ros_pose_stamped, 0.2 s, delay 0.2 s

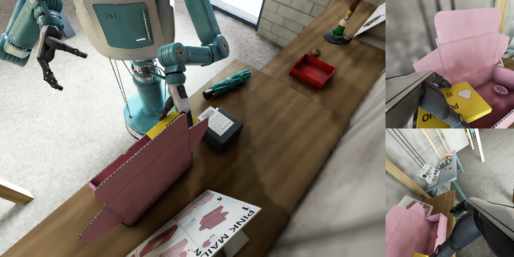R 485 -96 1075, 59 72 -36, 59 -69 -42, 96, tips 15 -12 123, 21 106 124, 4 106 125. L 591 182 919, 38 -37 -85, -76 -65 -6, 89, tips 15 6 125, 20 -94 127, 4 -103 126. Base. Camera 977 239 1516, -53 2 -85, 4 100 -1
right_pose: {position: {x: 0.4850, y: -0.0963, z: 1.0754}, orientation: {x: -0.807, y: -0.175, z: -0.440, w: 0.353}}
right_gripper: {position: 0.0960}
right_thumb: {thumb_x: 0.0150, thumb_y: -0.0120, thumb_z: 0.1231}
right_index: {index_x: 0.0212, index_y: 0.1056, index_z: 0.1243}
right_middle: {middle_x: 0.0040, middle_y: 0.1063, middle_z: 0.1253}
left_pose: {position: {x: 0.5915, y: 0.1824, z: 0.9191}, orientation: {x: 0.870, y: -0.410, z: 0.259, w: 0.090}}
left_gripper: {position: 0.0895}
left_thumb: {thumb_x: 0.0149, thumb_y: 0.0061, thumb_z: 0.1248}
left_index: {index_x: 0.0205, index_y: -0.0936, index_z: 0.1273}
left_middle: {middle_x: 0.0038, middle_y: -0.1031, middle_z: 0.1256}
base: {forward: 0.0000, left: 0.0000, turn_left: 0.000}

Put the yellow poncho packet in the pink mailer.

right_pose: {position: {x: 0.4848, y: -0.0964, z: 1.0755}, orientation: {x: -0.807, y: -0.175, z: -0.440, w: 0.353}}
left_pose: {position: {x: 0.6599, y: 0.1114, z: 0.9194}, orientation: {x: 0.881, y: -0.384, z: 0.263, w: 0.083}}
left_gripper: {position: 0.0745}
left_thumb: {thumb_x: 0.0145, thumb_y: -0.0111, thumb_z: 0.1278}
left_index: {index_x: 0.0192, index_y: -0.0901, index_z: 0.1277}
left_middle: {middle_x: 0.0052, middle_y: -0.0883, middle_z: 0.1264}
